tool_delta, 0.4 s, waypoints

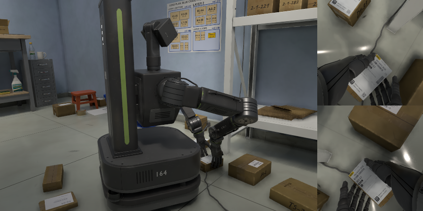R 291 590 1278, -33 55 77, 44 81 -40, 29, tips 58 74 73, 27 113 90, 4 119 95, -17 111 92, -40 96 78. L 290 591 1282, 55 55 -63, 17 -81 -57, 28, tips 57 -74 73, 27 -111 90, 5 -118 96, -18 -110 93, -39 -95 78. Base. Camera 673, -1 22 97, 100 3 0

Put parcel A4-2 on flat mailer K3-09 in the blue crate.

R515424426494515507501t500500500i500501499m500502498r499504497l500501499 L517587444501487514502t499500500i500498498m500496497r500496496l500498499 B500500500
